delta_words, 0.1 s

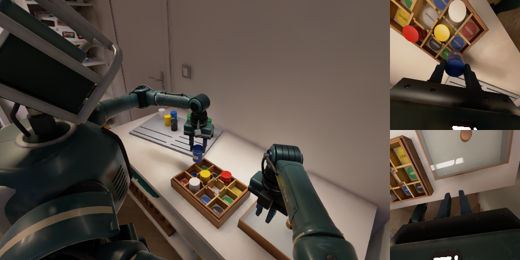R 207 488 332, 0 100 0, 70 0 -72, 20. L 22 496 644, 0 100 1, -96 0 29, 43. Base. Camera 1500, 1 53 85, 100 -2 0

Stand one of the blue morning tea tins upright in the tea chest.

R right 0 tipaway 0 L right 10 up 11 near 49 ccw 1 close 9 B500500500
